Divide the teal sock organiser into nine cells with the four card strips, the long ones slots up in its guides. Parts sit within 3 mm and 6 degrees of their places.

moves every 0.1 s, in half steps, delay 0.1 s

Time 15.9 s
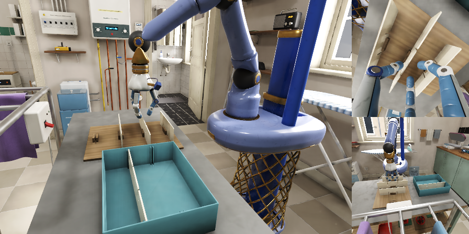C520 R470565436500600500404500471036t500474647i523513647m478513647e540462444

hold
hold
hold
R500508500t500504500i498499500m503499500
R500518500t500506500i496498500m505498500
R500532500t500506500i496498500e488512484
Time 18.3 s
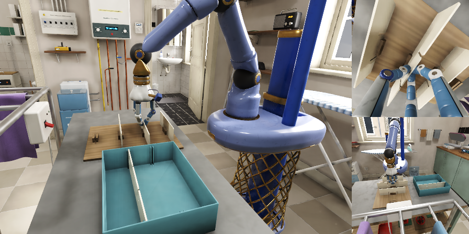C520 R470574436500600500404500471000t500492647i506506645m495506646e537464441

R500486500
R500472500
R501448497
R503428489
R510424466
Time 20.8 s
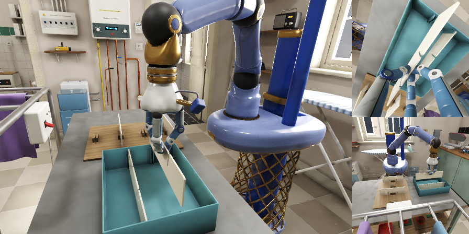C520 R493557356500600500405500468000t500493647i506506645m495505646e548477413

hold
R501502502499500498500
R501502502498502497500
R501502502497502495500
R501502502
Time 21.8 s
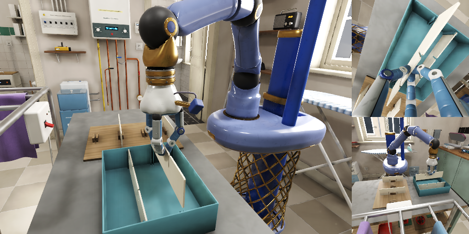C520 R494559356504600498405503469000t500493647i506506645m495505646e547477413

R499508505
R499506503502500499500
R500508500503500501500
R501508497504500502500
R501508497505500501500
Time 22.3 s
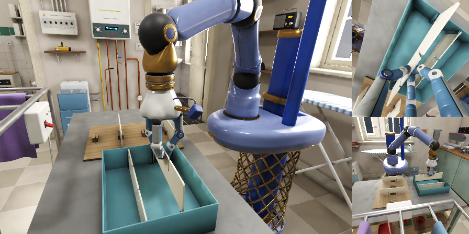C520 R494561357503600499405503469000t500493647i506506645m495505646e547478413

hold
hold
hold
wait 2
R502508499t499525483i485486488m515482486
R503520501501500502500
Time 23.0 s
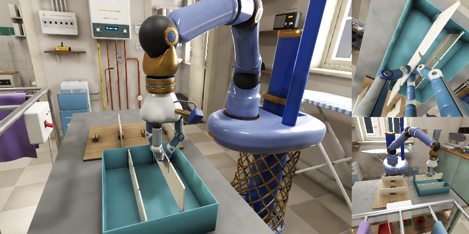C520 R494562356503600501405503469000t500493647i506506645m495505646e547479411

R500534500
R500542500
R500544500
R500540500
R500528500
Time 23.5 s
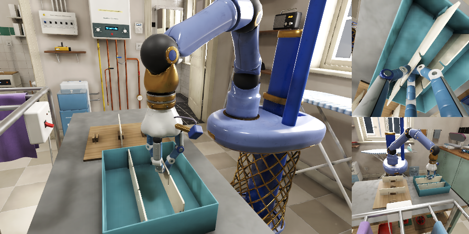C520 R494571356502600502405503469000t500493647i506506645m495506646e546482409

R501516502
R500506500
R500502500
hold
Rt499525483i486486489m514481487
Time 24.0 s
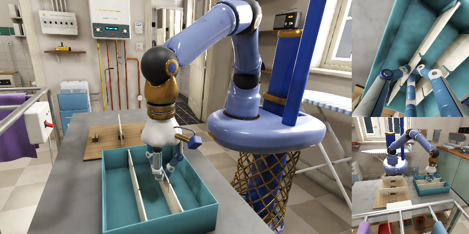C520 R494575356502600502405503469000t500493647i506506645m495506646e546483409

Rt499520488i489490492m513489491
R500500500t500507496i496496497m504495497
R500502500t500499500i501500500m499500500
Rt500499500i501500500m499500500
Rt500499500i501501500m498501500
R501500502t500499499i502501499
R501496502t500494499i505502500m495502500
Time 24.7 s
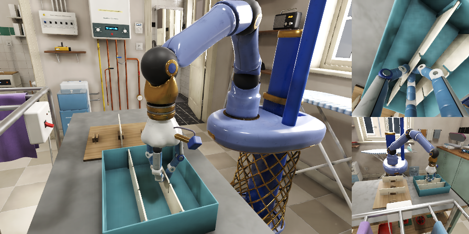C520 R494576356502600502405503469004t500490648i508507646m493507647e546483409

R500484500t500487499i513506501m488504500
R500470500t500485499i516507501m484506499
R498450504t500490500i511505501m488505500
R494436510i504501500m494503500e510480513
R481440530m498501501
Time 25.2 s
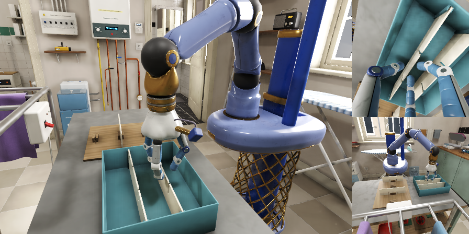C520 R494570357502600502405503469035t500475646i522513646m479512646e547481410

R466456553i499499500
R451474578500500500500
R443490589
R441498593499502503500
R439500594
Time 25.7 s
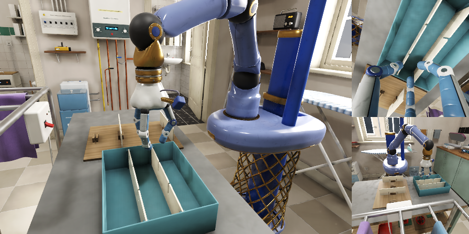C520 R484560372502600501405502469037t500474647i522513646m477514647e545474418

R440498596
R440500596
R440500596
R442500595498502501500
R442500595e472502528
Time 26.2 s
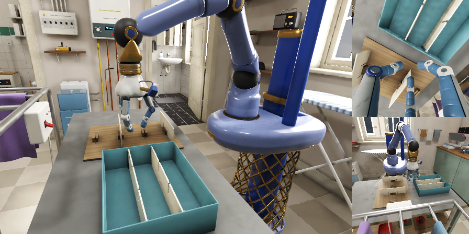C520 R468560397501600501405501470037t500474647i522513646m477513647e538470428

R441500593
R440502591501500502500
R445504588
R456512575
R465520555
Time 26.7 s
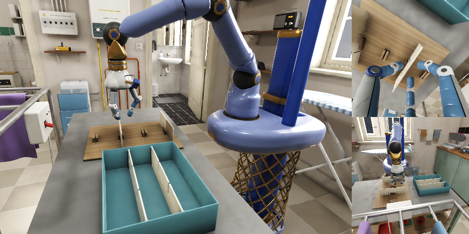C520 R453560422501600500404501471037t500474647i522513646m477513647e529472436

R479524531
R491520512499502503500
R499512503
hold
hold
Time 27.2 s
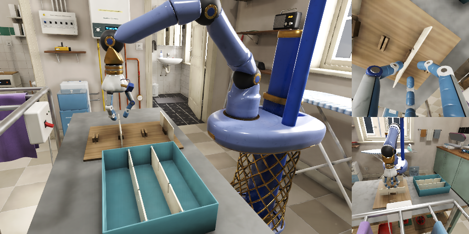C520 R448565430500600500404500471037t500474647i522513646m477513647e524475439

hold
R500510500t500506500i496498501m505497500
R498520501
R498532501t500506500i496498500m505497500
R501538502t500506500i495497500m505497500
R501534502t500506500i495497500m505497500
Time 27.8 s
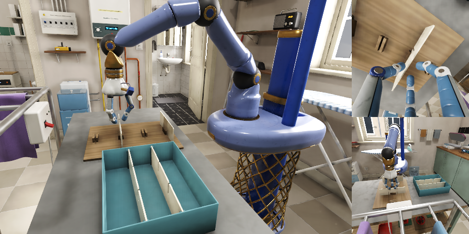C520 R448569430500600500404500471027t500480647i519511647m482511647e523476438

R503522501t500506500i495497500m505497500
R503510501t500506500i495497500m505497500
Rt500506500i495497500m505497500
Rt500506500i495497500m505497500
Ri494497499m505497499
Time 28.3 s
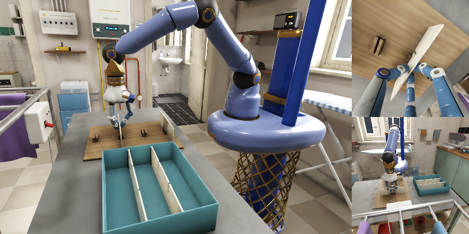C520 R449574430500600500404500471010t500489647i512507647m489507647e522477438

Rt500500499i499499499m506496499
Rm506496499
Rt500510495i491493494m509494494
Rt500518491i481489488m516490487
Rt500523487i476486483m521486482
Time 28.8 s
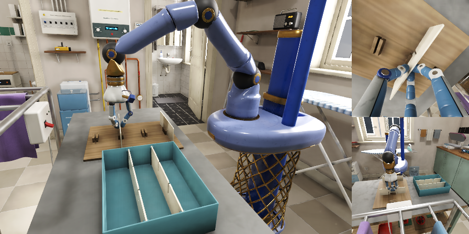C520 R449574430500600500404500471003t500489647i508505646m494505647e522477438

hold
Ri479486484
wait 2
R500486500
R500470500
R501446497500502500500
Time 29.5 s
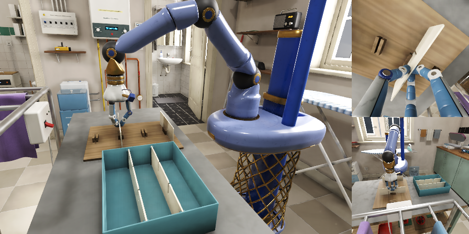C520 R449573430500600500404500471000t500492647i506505645m495505646e522477438

R504430491500504500500
R513426474502514499500
R521434457502526499500i480485484m520485483
R528454442500534500500i479486484m521486483
R531470438499536498500
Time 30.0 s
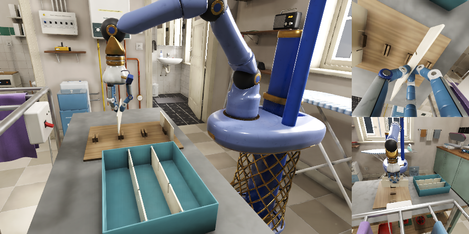C520 R452556423499600500401499485000t500492647i506505645m495505646e528472438

R533484434501538497500
R532492432502538499500e524502462
R534496431500538500500e526504461
R534498431500538500500
R533500434500536500500
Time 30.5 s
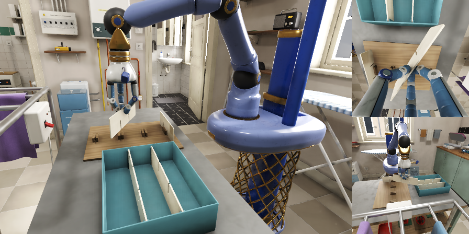C520 R460552405500600500402500520000t500492646i506505645m495505646e535471430

R534500431499536498500
R534500431499538498500
R532500432500538500500
R532500432500538500500
R534500431500538500500
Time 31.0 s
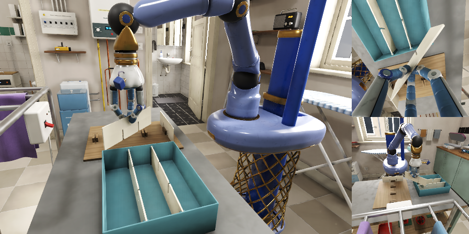C520 R469552387500600500414500551000t500492646i506505645m495505646e541473421

R534500431500538500500
R533500434500536500500
R533500434499536498500
R534500431499538498500
R534500431500538500500
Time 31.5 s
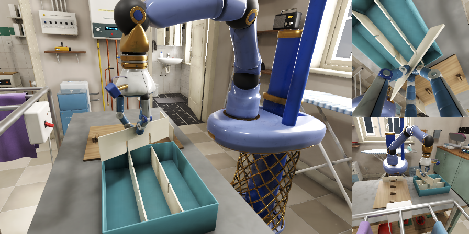C520 R478552369500600500437500578000t500492646i506505645m495505646e545478413

R534500431500538500500
R534502431500536500500
R533504430500532500500
R531510435500524500500
R527516447497514499500
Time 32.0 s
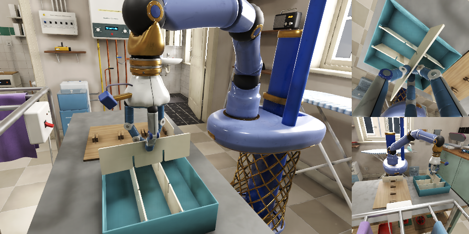C520 R486553352500600501462499593000t500492646i506505645m495505646e547487405

R516518468
R506514487
R501510495500500500500
hold
hold
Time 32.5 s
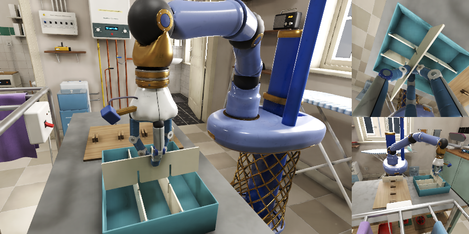C520 R490557344500600500468500595000t500492646i506505645m495505646e547492402

hold
hold
hold
R498502501499500498500
R498504501
R498506501499500498500
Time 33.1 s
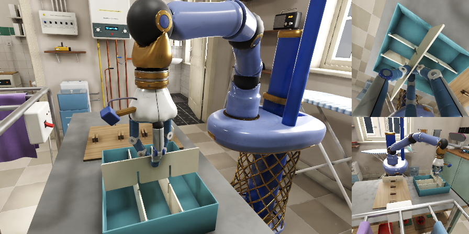C520 R489557344501600500468501595000t500492646i506505645m495505646e546493402

R500504500499500498500
R500506500499500498500
R500510500
R497510499
R496508498
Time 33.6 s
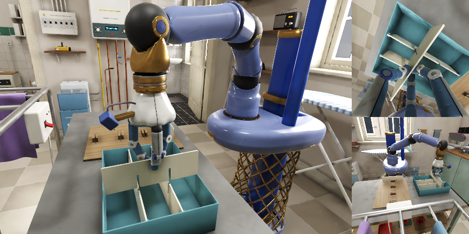C520 R489559344502600499468501595000t500492646i506505645m495505646e546493402

R497510499
R501512502499500503500e518498494
R504516502497500506500e525490492
R505522501497500506500
R503524501
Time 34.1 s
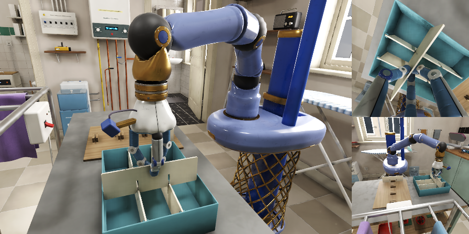C520 R489563344499600498468502595000t500492646i506505645m495505646e548493401

R501524502
R502524499
R502524499
R500526500
R500528500
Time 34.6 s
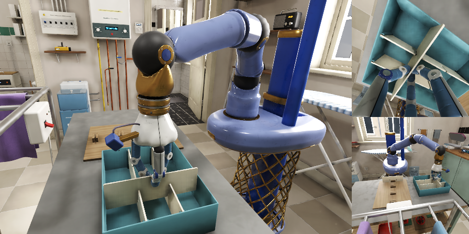C520 R489570344499600498468502595000t500492646i506505645m495505646e549494400

R500524500
R501520502
R501514502
R500508500
hold
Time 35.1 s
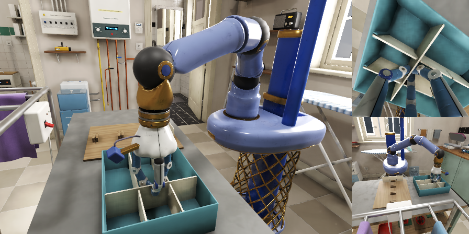C520 R489575344498600498468502595000t500492646i506505645m495505646e549496399

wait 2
R500500500t500517490i482488486m518487485
R500502500t500504495i495495494m505495493
Rt500488499i511504500m489504499
Rt500488499i517508501m483508501
R501498502t500483501
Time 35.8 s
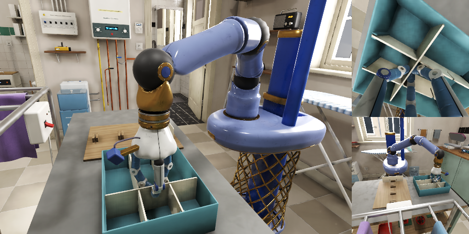C520 R489576344498600498468502595003t500489645i507505644m493505644e549496399

R501496502t500490501i517507504m482508504
R499488503t500495501i519507505m480507505
R499474503i520506505m478507505
R500454504i519505504m479506504
R499438510500496500500t500501500i512503502m486504502
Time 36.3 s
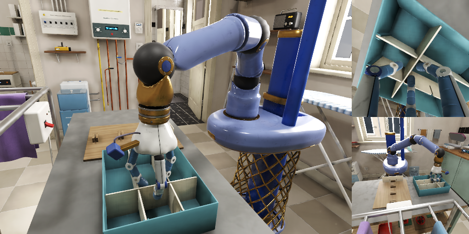C520 R490573344498600498468502595036t500473646i522513646m479513646e550495399

R500438532500488500500i501500500m498500501
R502454555500480500500i493498499m507497499
R501474569501470502500i491497499m509497499
R501488576501464502500m507497499
R500496579502462499500
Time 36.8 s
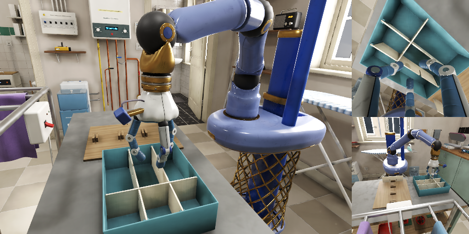C520 R490560354498600497455502589041t500474647i526514647m474514647e553482406

R501498581502462499500m502499500
R500500579503462501500
R500498579503462501500
R499498582503462501500e507466540
R501498581502464499500
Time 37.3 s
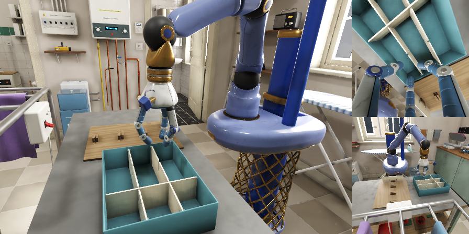C520 R490560375499600498427501568036t500474647i523513647m477513647e555470418

R501498581502464499500
R500498579503462501500
R500500579503462501500
R500500579502462499500
R500498579502462499500
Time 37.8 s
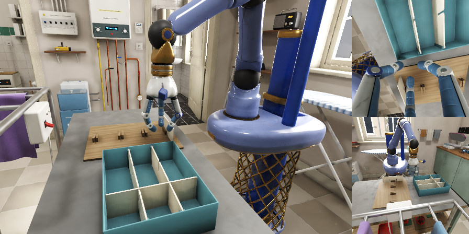C520 R491560397499600498408500539036t500474647i523513647m477513647e556461430

R498498580503462501500
R501498581503464501500
R501500581502464499500
R501500581502462499500
R500500579502462499500
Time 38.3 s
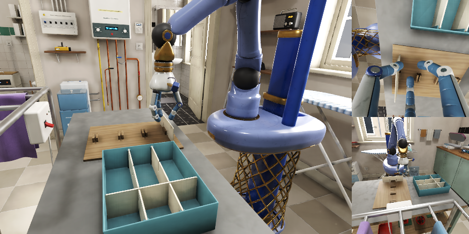C520 R491560418500600499400500506036t500474647i523513647m477513647e556455443

R501502581503464501500
R501504581503466501500
R500512572502474499500
R500522556502484499500
R499524533500492500500
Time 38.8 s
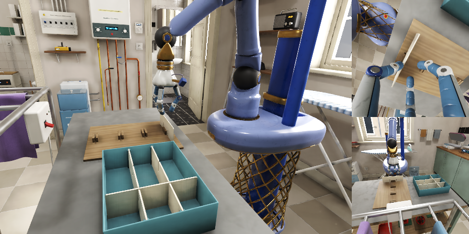C520 R491561439500600500403500475036t500474647i523513647m477513647e557453452

R500520516
hold
hold
R500500500
hold
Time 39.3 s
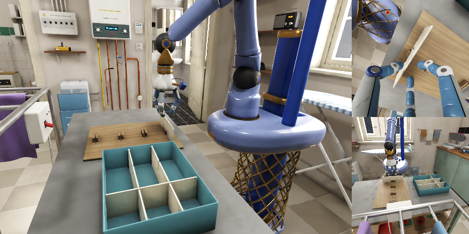C520 R491565443500600500404500471036t500474647i523513647m477513647e555453452

R500502500t500503500i497499500m503499500
R500508500t500505500i495497500m505497500
R500518500t500505500i495497500
R502532499t500505500i495497500m505497500
R502540499t500505500i495497500m505497500
R502532499t500505500i495497500m505497500
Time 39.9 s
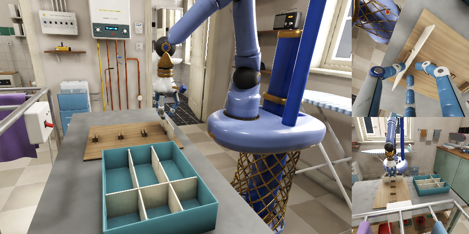C520 R492569443500600500404500471025t500480647i518510647m482510647e553454451

R503520501t500505500i495497500m505497500e491506484
R503508501t500505500i495497499m505497499
R502502499t500505500i495497499m505497499
Rt500505500i495497500m505497500
Rt500503500i496498500m504498500
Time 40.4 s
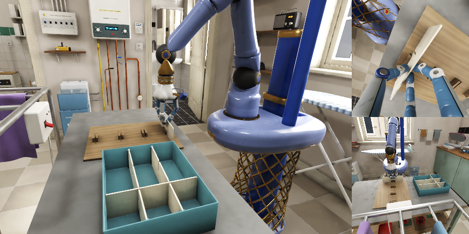C520 R492574443500600500404500471008t500488647i510506647m489506647e551456448

Rt500499500i500500499m505497500
Rt500502499i498498499m502498499
Rt500510495i490493494m510494494
Rt500517491i481489487m518489486
Rt500521488i477486482m523486481
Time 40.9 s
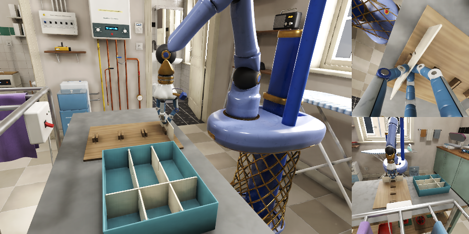C520 R492574443500600500404500471002t500489647i507504646m493504647e551456448

Ri478487483m522486482
Rt500519489m521487483
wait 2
R500486500
R500470500
R500444496500502500500
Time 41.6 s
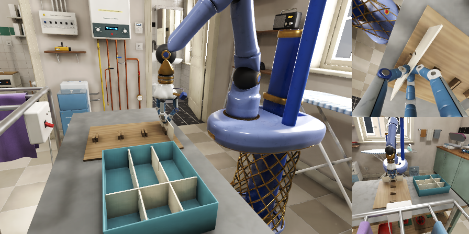C520 R492573443500600500404500471000t500491646i505504645m495504646e551455448

R498424489502508499500
R498424473502520499500
R495440456500532500500
R493460444500538500500
R494474439500540500500
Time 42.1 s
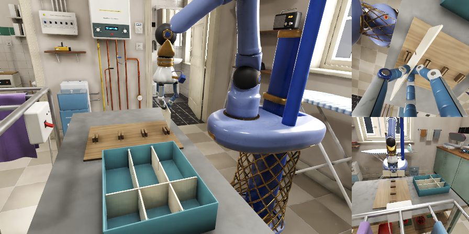C520 R491557438500600500401500485000t500491646i505504645m495504646e559452453

R495484436499540498500
R494490434499538498500
R492494435500538500500
R493498432500540500500
R493500432500540500500
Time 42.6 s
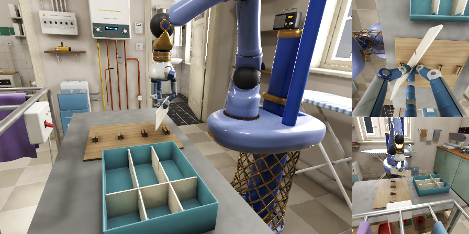C520 R489552421500600500402500521000t500491646i505504645m495504646e558454445

R494500434500540500500
R492500435498538501500
R492500435498538501500
R494500434500540500500e497526451
R493500432500540500500e498528450
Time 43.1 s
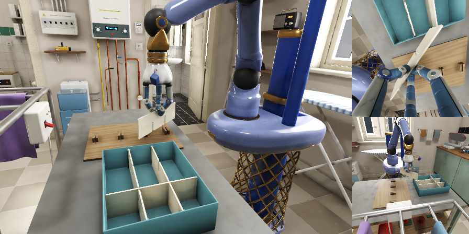C520 R487552403500600500416500554000t500491646i505504645m495504646e556459434

R493502432498538501500e496528454
R492502435498538501500
R494500434500540500500
R494500434500540500500
R491502433498538501500
